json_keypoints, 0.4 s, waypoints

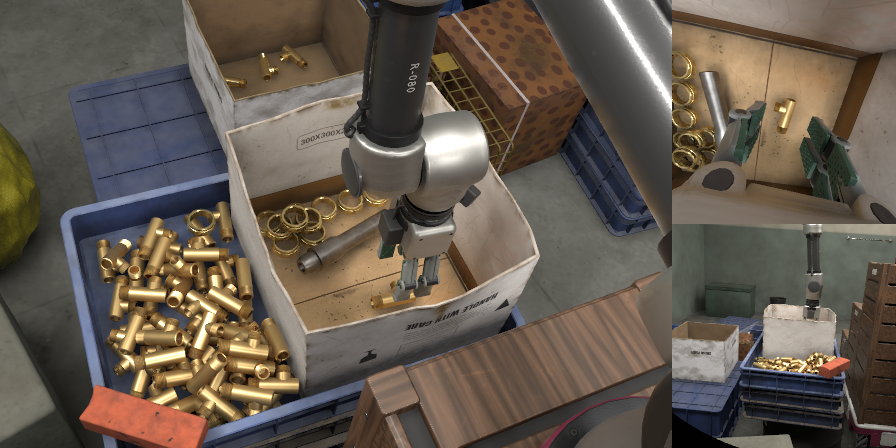R 165 -494 495, 0 0 -100, 12 99 0, 57. Camera 510 -102 1320, -28 -49 -83, -92 38 9
{"arm": {"points": [165.1, -493.9, 614.6, 160.8, -531.6, 494.5, 169.7, -455.5, 494.8]}}

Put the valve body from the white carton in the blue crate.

{"arm": {"points": [164.9, -493.8, 609.5, 160.2, -531.3, 489.4, 169.8, -455.3, 489.6]}}
